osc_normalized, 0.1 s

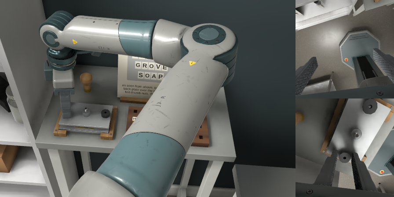R 544 -31 953, -3 7 -100, -92 -40 0, 32. L 331 162 1233, 0 0 -100, 0 -100 0, 128. Camera 6 -332 1611, 69 9 -72, 19 -98 6

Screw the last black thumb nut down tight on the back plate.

[-0.004, 0.003, -0.001, -0.002, 0.001, 0.325, 0.50, 0.000, 0.000, 0.000, 0.000, 0.000, 0.000, -1.00]
